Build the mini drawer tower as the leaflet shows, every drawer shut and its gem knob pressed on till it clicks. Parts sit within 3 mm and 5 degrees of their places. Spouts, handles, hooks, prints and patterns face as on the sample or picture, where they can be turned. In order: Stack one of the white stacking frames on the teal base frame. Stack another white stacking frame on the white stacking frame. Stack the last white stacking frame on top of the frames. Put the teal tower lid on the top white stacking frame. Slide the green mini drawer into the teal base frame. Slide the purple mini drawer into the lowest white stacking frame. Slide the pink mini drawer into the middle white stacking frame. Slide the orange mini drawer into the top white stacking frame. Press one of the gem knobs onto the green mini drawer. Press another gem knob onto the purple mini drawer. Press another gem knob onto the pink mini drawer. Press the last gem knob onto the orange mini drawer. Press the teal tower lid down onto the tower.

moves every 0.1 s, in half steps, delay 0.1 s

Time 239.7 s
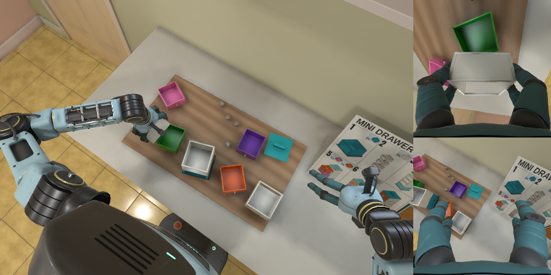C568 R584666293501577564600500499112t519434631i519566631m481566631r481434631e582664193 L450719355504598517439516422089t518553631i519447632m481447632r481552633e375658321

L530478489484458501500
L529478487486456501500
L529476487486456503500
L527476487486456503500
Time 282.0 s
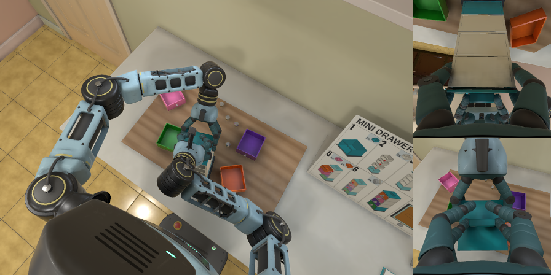C568 R492689329519570569596500473007t518485627i519509626m481530631r481471631e541688261 L494702334481574436596500472089t519552632i519447632m481446633r481553633e432650344

Rt500502499i500495498
Rt500497501i500503502m500472491r500527491
Rt500491503i500512505m500482495r500517495
Rt500486505i500521507m500493499r500507499
R500500494t500496502i500507503m500480495r500519495 L500498500
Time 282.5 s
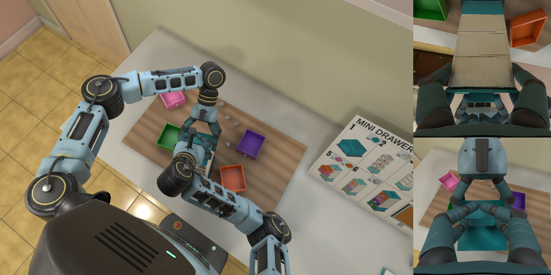C568 R492689329519570569596500473003t518486627i519506625m481530631r481471631e541688261 L494702334481574436596500472089t519552632i519447632m481446633r481553633e432650344

R498500492t500509497i500489495m500468489r500531489 L502498502
R497500488t500513495i500482492m500467488r500533488 L502498504
R495502486i500486493r500532488 L502498508
R495504488t500502499i500495498
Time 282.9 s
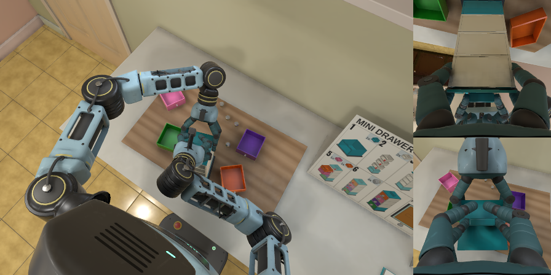C568 R492689329519570569596500473002t518488627i519506624m481530631r481471631e541688260 L494702334481574436596500472089t519552632i519447632m481446633r481553633e432650344

R497506488t500497501i500503502m500472491r500527491e493510488
R498510490t500491503i500512505m500482495r500517496e489516482
R498516492t500486504i500521507m500493499r500507499e489518480 L502498506
R500522494t500496502i500507503m500481495r500519495 L502498504
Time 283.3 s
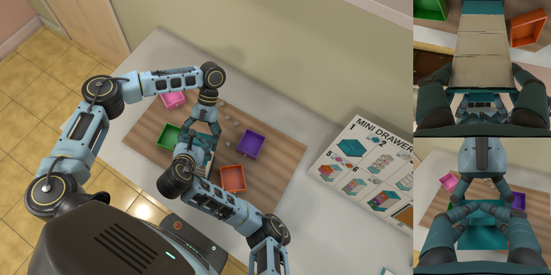C568 R492689328519569570596500473003t518486627i519506625m481530631r481470631e540689259 L494702334481574436596500472089t519552632i519447632m481446633r481553633e433650344

R502524498t500509497i500489495m500469489r500531489 L500498502
R502526498t500513495i500482491m500467488r500532488
Ri500486493
Rt500502499i500495498m500468488
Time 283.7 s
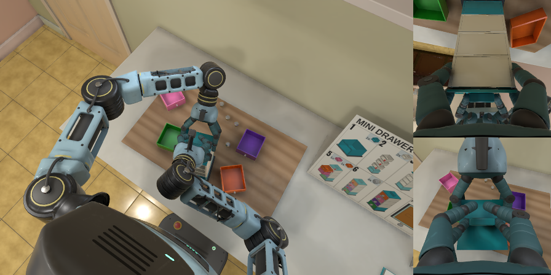C568 R492689328519569570596501473002t518488626i519506624m481529631r481470631e539690258 L493702334481574436596500472089t519552632i519447632m481446633r481553633e433650344

Rt500497501i500503502m500473491r500528491
Rt500491504i500512506m500482496r500518496
R500522498t500486504i500521507m500493499r500507499 L502498502
R500514500t500496501i500507502m500480495r500520495 L500498500
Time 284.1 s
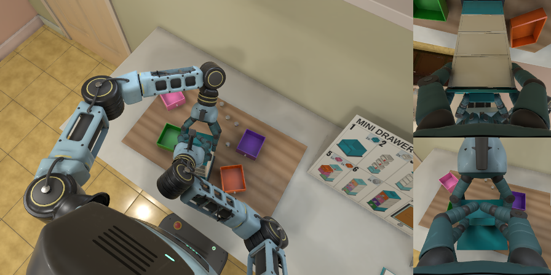C568 R492689328519569570596501473003t518486627i519506625m481529630r481470631e539690258 L493702334481574436596500472089t519552632i519447632m481446633r481553633e433650344

R500506502t500504498i500496498m500476493r500524493 L500498498t500475500i500540497m500538499r500463499
R502502500t500499500i500499500m500485497r500515497 Lt500493501i500512502m500511502r500489502
R502500500t500486503i500517503m500501500r500499500 Lt500501500i500499500m500499500r500501500
Rt500477503i500528504m500510500r500490500 Lt500503500i500497500m500497500r500503500
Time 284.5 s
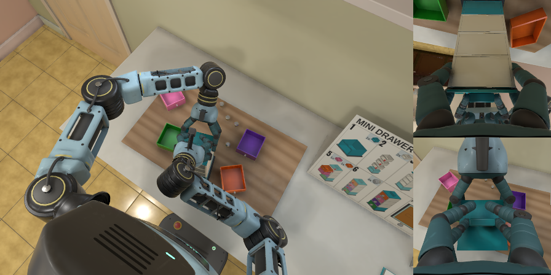C568 R492689329519570569596500473013t518482628i519512627m481530630r481470630e538690259 L493702334481574436596500472090t519553632i519446632m481445633r481554633e432650344

Rt500482502i500525503m500512501r500488501 Lt500506500i500495500m500495500r500505500
Ri500515501m500512501r500488501 Lt500512500i500490500m500493500r500508500
Rm500510500r500491500 Li500491499m500492499r500509499
Rm500507500r500493500 Lt500506499m500495499r500506499
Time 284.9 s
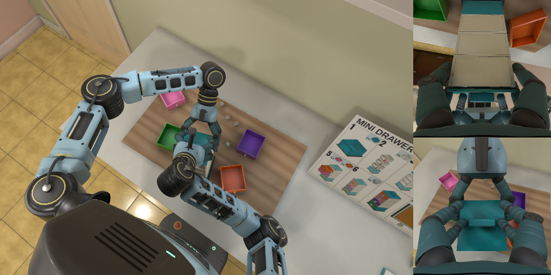C568 R492689329519570569596500473062t518460631i519538631m481539631r481461631e538690258 L493702334481574436596500472104t519560632i519440632m481439633r481560633e432650344

hold
Rr500498500 Lr500500499
Rm500498500r500501500 L502500500
Rm500496500r500504500 L505496514
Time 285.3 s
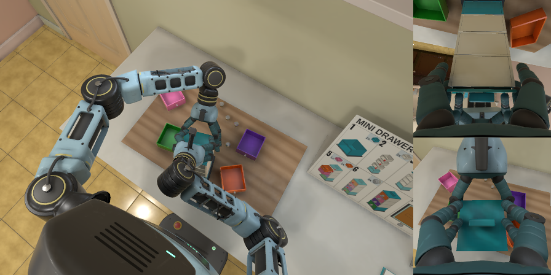C568 R492690329519570569596500473065t518460631i519540631m481545631r481455631e539690258 L493702334481574436596500472112t519566631i519434631m481434632r481566632e432650344

L509494530
Rm500497500 L514496547502500498500
Rr500504500 L518504555504498496500
Rm500496500 L516524555508498494500
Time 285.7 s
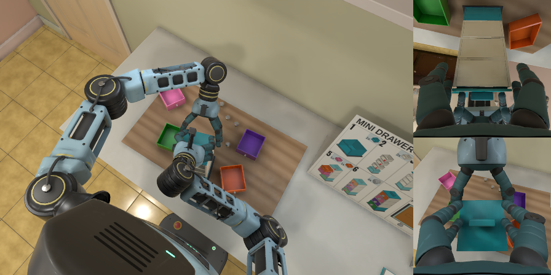C568 R492690329519570569596500473065t518460631i519540631m481544631r481456631e538690258 L495701339481574436596500472112t519566631i519434631m481434632r481565631e435649344

R500498496r500505500 L510546550514496489500
R500494496m500495500r500506500 L498568540517496485500
R500490500i500499500m500498500r500502500 L485580533521496485500
R503488512t500506500i500490500m500489500r500510500 L465574526519498487500
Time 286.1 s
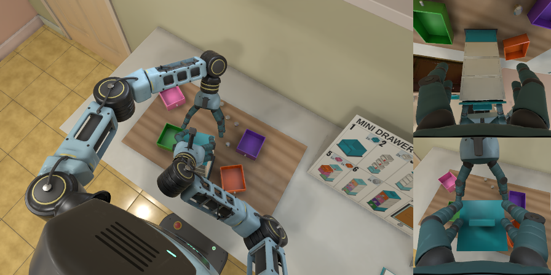C568 R492689329519570569596500473065t518460631i519540631m481543631r481456631e538690258 L497708348487579440596496474112t519566631i519434631m481434632r481566631e439651343

R507492524t500515498i500477497m500479498r500521498 L447560522516502491500t500495500i500505500m500505499r500495500
R511494534t500524495i500466491m500467492r500533492 L421546523512506497500
R512498538498500500500t500498500i500504500m500502500r500499500 L403538526508510502500t500495500r500495500e436500507
R509502532m500512501r500488501 L395528528504512508500t500495500i500504500m500504500r500495500e444494504
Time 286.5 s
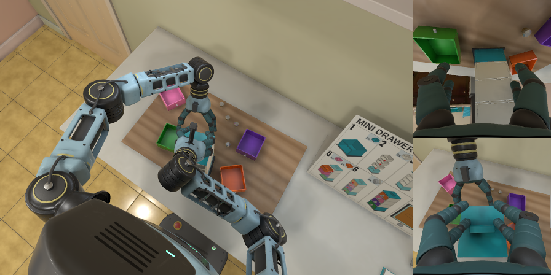C568 R493688333519570569596500473031t518474629i519521629m481525630r481475630e538689260 L489720353491585448596493473109t519562631i519438631m481438631r481562631e430654343

R507504520r500483503 L399518528502514510500t500496500i500504500m500504500
R504506508m500509501 L419508521500514510500t500491502i500514503m500515503r500486503
R504508500 L442504512500510508500t500499500i500501500m500502500r500499500
R502510496m500501500r500499500 L468500505500506506500t500490501i500514502m500514502r500486502
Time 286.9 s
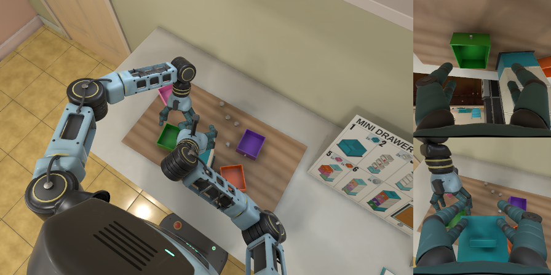C568 R494689338519571568596500473054t518464631i519534631m481535631r481465631e538687261 L471724359484585450594498466096t519556632i519444632m481444632r481556632e420653344

R502512496 Lt500503499i500496498m500495498r500505498
R502518496
R502522496
R502522498m500500501 Lm500496499r500504499
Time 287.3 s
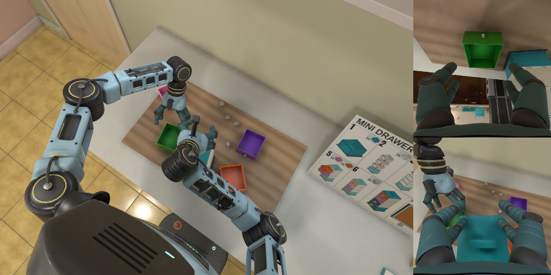C568 R494689337519570569596501473055t518464631i519536631m481536631r481464631e538688261 L466724360480585451593500463092t519555632i519447632m481447632r481553632e419653344

hold
hold
hold
hold
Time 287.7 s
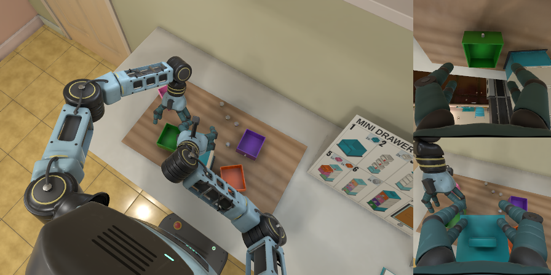C568 R494690337519570568596500473055t518464631i519536631m481536630r481464631e538688260 L467724359480585451593500463097t519557631i519443631m481443631r481557631e419653344

hold
L502500502
Rm500501502r500499501
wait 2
R504506500e508498502 L502514498500500498500
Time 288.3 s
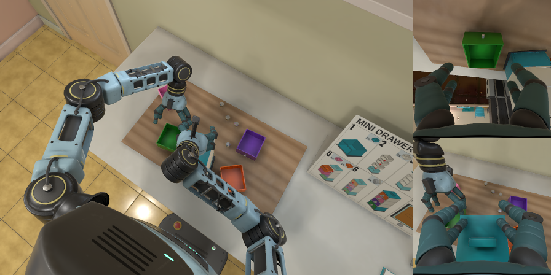C568 R494690337519571568596500473055t518464631i519536631m481535631r481464631e538688260 L467724360480585451593500463097t519557631i519443631m481443631r481557631e419653344

R502494500r500499501 L504528498502500498500
R502480498m500502501 L502530500
R504468494 L502522500500500500500
R515462485502498502500m500500499r500501500
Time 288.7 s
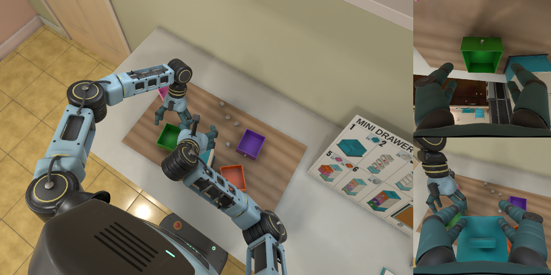C568 R494688338519571568596500473055t518464631i519536631m481537632r481463632e538687262 L467729360481585451593499463097t519557631i519443631m481443631r481557631e420655343

R531468483t500494500i500507500m500506499r500495499 L500504494
R561478485504496502500t500482500i500519500m500517499r500483499
R588492488504496502500m500517499e566506461 L500500498500502502500
R609504485504496502500e582508442
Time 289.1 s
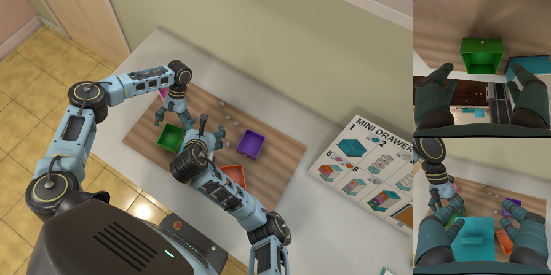C568 R501683335517570569597502475077t518453631i519546632m481546632r481455631e541687261 L467730360481585451593499463097t519557631i519443631m481443631r481557631e420656343

R621514479502498502500r500494500e585508428 L502498498
R621526469e580510412
R614538459m500501500e574508401
R606552453e567506391
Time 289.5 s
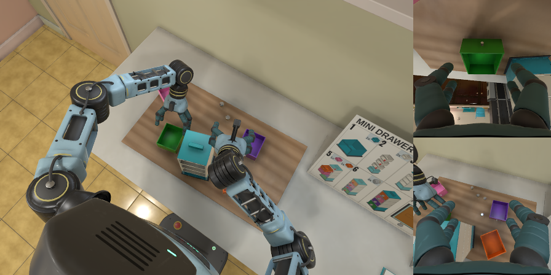C568 R522686332515570570597503476092t518446631i519554631m481554631r481446631e556689249 L467730360480585451593500462097t519557631i519443631m481443631r481557631e421656343

R600566452498502498500e559500385
R592578452
R586584452498504496500
R576584455498504496500
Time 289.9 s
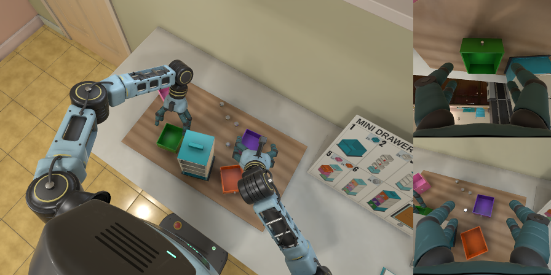C568 R539698324516570570597503476092t518446631i519554631m481554631r481445631e567689229 L467729360480585451593500462097t519557631i519443631m481443631r481557631e421656343

R568578459498504496500
R553562468
R537546476498502498500
R519526485
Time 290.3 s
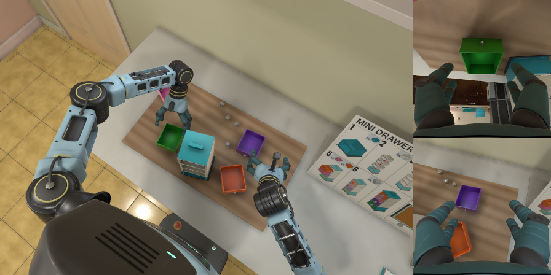C568 R551711318518570569597501474092t518446631i519554631m481554631r481445631e571687212 L467729360480585451593500462097t519557631i519443631m481443631r481557631e421656343

hold
R502502496500502500500
hold
hold
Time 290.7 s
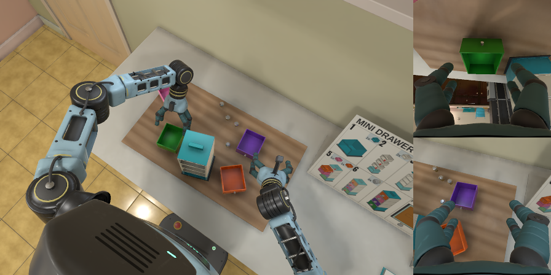C568 R553714317519571568596500473092t518446631i519554631m481554631r481445631e572686209 L467730360480585451593500462097t519557631i519443631m481443631r481557631e421656343

R498498498
hold
L498500496
L496500496
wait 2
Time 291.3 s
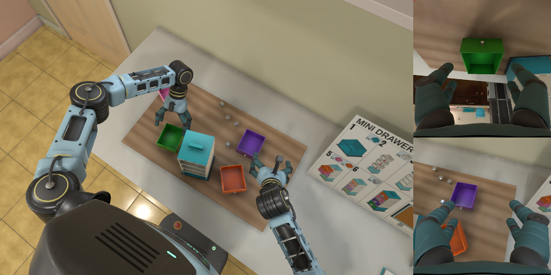C568 R553713317519571568596500473092t518446631i519554631m481554631r481445631e572686209 L467730360480585451593500462097t519557631i519443631m481443631r481557631e421656343

hold
L500514498
L500532498
L500554498
L500564496
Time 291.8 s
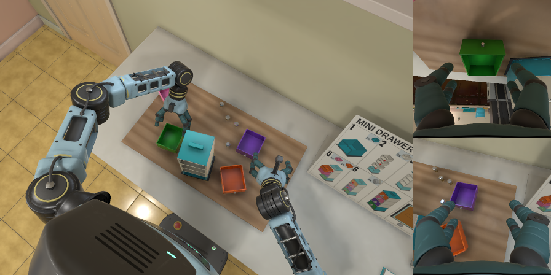C568 R553713317519571568596500473092t518446631i519554631m481554631r481445631e572686209 L467732360480585451593500462097t519557631i519443631m481443631r481557631e422657343

L498558498
L498542498502500498500t500495500i500506500m500507500r500494500
L500524498t500497501i500503501m500503501r500497501
Lt500493501i500511502m500511502r500489502
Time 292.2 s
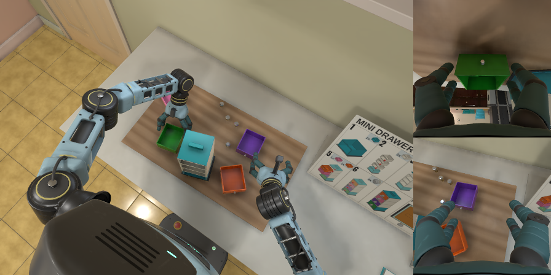C568 R553713317519571568596500473092t518446631i519554631m481554631r481445631e572686209 L467742360480584450593500462095t519556631i519444631m481444631r481556631e426662341

Lt500496500i500505500m500505500r500495500
L498500498t500492499i500503499r500498499
Lt500498499i500497499m500497499r500504499
Li500503500m500504500r500497500
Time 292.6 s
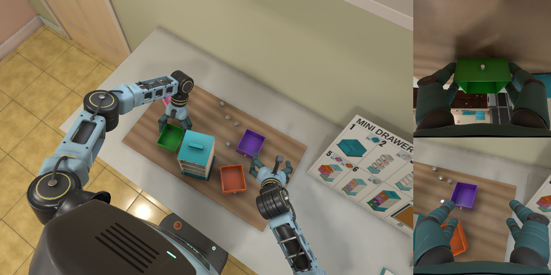C568 R553713317519571568596500473092t518446631i519554631m481554631r481445631e572686209 L467744360481585451593500462082t519549632i519451632m481451631r481550632e426663341

Lt500495501i500515501m500515501r500487501
Lt500488501i500524500m500526500r500476500
Lt500485500i500524499m500525499r500476499
L500496498t500485500r500476499
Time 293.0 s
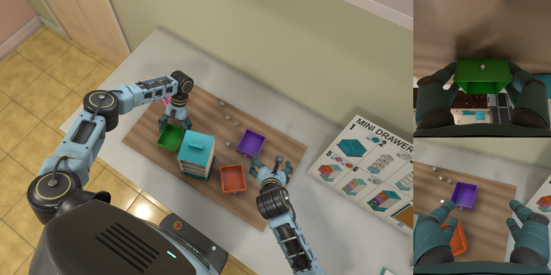C568 R553713317519571568596500473092t518446631i519554631m481554631r481445631e572686209 L467744360481585451593500462079t519549631i519453632m481453632r481549632e426663341

L500482498i500522499
L500468498r500476499
L498460496500502498500e484476511
L496462494502506496500
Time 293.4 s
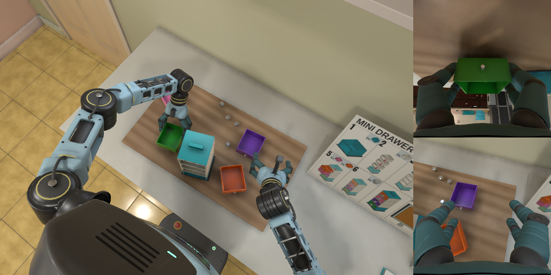C568 R553713317519571568596500473092t518446631i519554631m481554631r481445631e572686209 L467740360481585451593500462079t519548631i519453632m481453632r481548632e425661341

L496474494502512492500
L496486494503518488500
L494496492505526484500
L492502492505532480500
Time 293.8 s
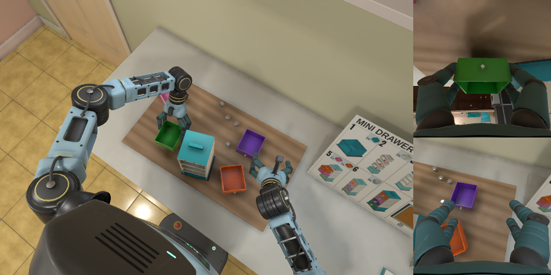C568 R553713317519571568596500473092t518446631i519554631m481554631r481445631e572686209 L466736359481587454589495455079t519548631i519453632m481453632r481548632e421658343

L488500493505538480500
L486496493505540482500
L486488493505542484500
L486480493505542486500
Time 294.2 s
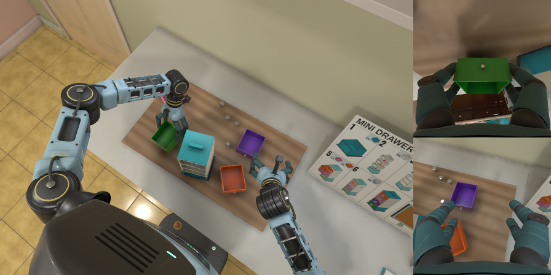C568 R553713317519571568596500473092t518446631i519554631m481554631r481445631e572686209 L464737358482591462576488436079t519548631i519453632m481453632r481548632e415657343

L484474493503542488500
L482468495504542490500
L480464495502544492500
L480460495502544494500e478472501
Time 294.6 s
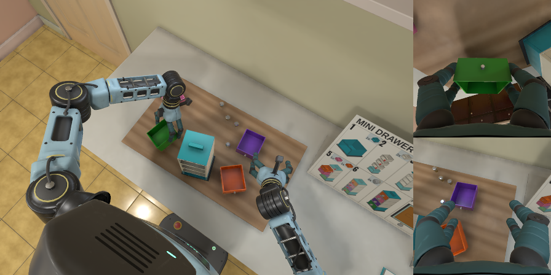C568 R553713317519571568596500473092t518446631i519554631m481554631r481445631e572686209 L462732358480593469555485418079t519548631i519453632m481453632r481548632e409654342

L480458495502542496500
L482458495502538498500
L484464497500530500500
L488474497500522500500
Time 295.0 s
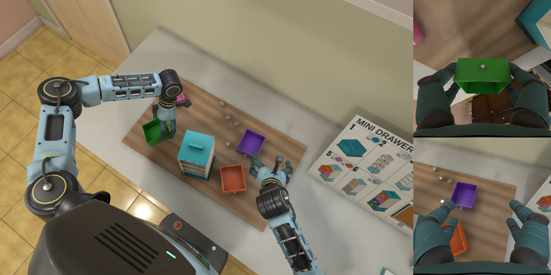C568 R553713317519571568596500473092t518446631i519554631m481554631r481445631e572686209 L458725357476594476532485407079t519548631i519453632m481453632r481548632e405649342

L492486498500512500500
L496492498500506500500
hold
hold
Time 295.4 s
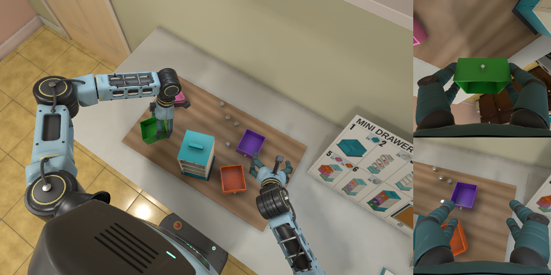C568 R553713317519571568596500473092t518446631i519554631m481554631r481445631e572686209 L457723358474594478525485404079t519548631i519453632m481453632r481548632e403648342

hold
B499500500
B490500500
B475501500
B460502500
L491494486502500500500 B453502500
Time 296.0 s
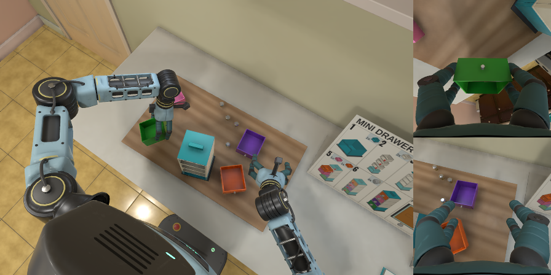C568 R551714314519571568596500473092t518446631i519554631m481554631r481445631e569686206 L455723355474594478525484404079t519548631i519453632m481453632r481548632e400648338

B456502500
B468501500
L508504510 B485501499
hold
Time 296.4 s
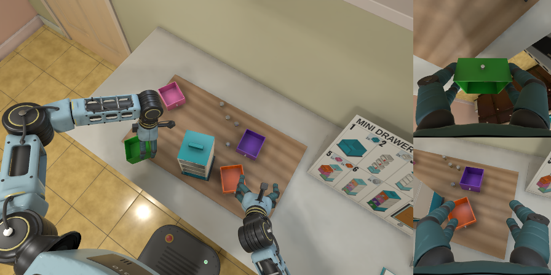C568 R539712296519570569596500473092t518446631i519554631m481554631r481445631e560686191 L443722337474594479525486404079t519548631i519453632m481453632r481548632e391648324

hold
hold
hold
hold
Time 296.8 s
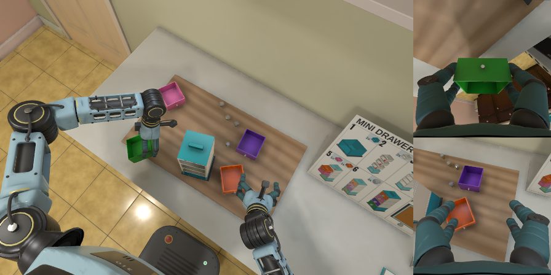C568 R542714299519571568596500473092t518446631i519554631m481554631r481445631e559686191 L446723340473594478525484404079t519548631i519453632m481453632r481548632e392648324

hold
hold
hold
hold
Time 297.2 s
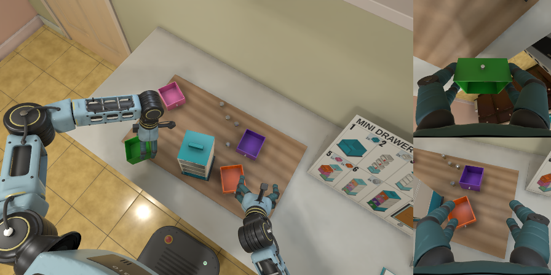C568 R540713297519571568596500473092t518446631i519554631m481554631r481445631e559686190 L445722338474594479525485404079t519548631i519453632m481453632r481548632e391648323

hold
hold
L495500488500506498500
L493506482502512496500
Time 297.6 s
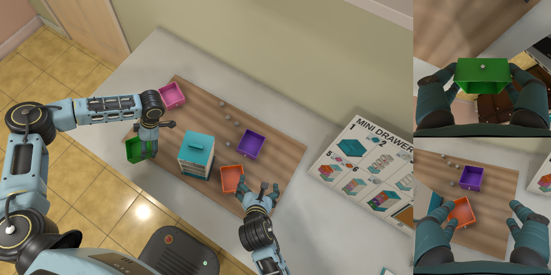C568 R541713298519571568596500473092t518446631i519554631m481554631r481445631e559686190 L445723339474594478525485404079t519548631i519453632m481453632r481548632e391648323

L491512468502522494500
L486514459504530492500
L486516447504536490500
L485518441503540488500
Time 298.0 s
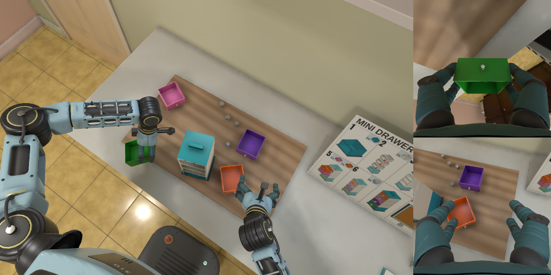C568 R541713298519571568596500473092t518446631i519554631m481554631r481445631e559686190 L444724334474595483513485402079t519548631i519453632m481453632r481548632e388648322

L489518438504544490500
L493518440504544490500
L499516440506544492500
L504516442506544492500
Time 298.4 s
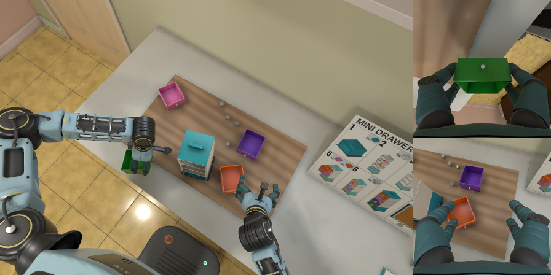C568 R541713298519571568596500473092t518446631i519554631m481554631r481445631e559686190 L442728324477597492487488402079t519548631i519453632m481453632r481548632e382649320

L510512442506544494500
L514510441506544496500
L520508443508544496500e524506509
L524508443508544496500
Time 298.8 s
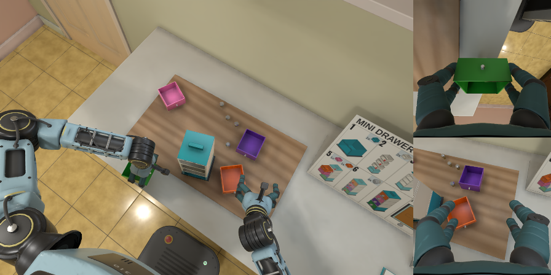C568 R541713298519571568596500473092t518446631i519554631m481554631r481445631e559686190 L443730315480598501460493409079t519548631i519453632m481453632r481548632e382650319

L528504445510544496500
L530504445510544498500
L532502447510544498500
L532502449510544500500
